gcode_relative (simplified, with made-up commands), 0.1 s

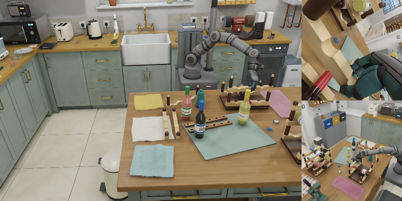R 521 293 157, 0 -25 -97, 100 -1 0, 18, tips 13 23 105, 21 54 105, 5 54 105. Base. Camera 1899 -311 908, -86 -2 -51, 0 100 -4

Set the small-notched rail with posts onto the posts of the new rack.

G91 G1 X0.0 Y0.0 Z0.0 A0.0 B0.0 C0.0 S3.2
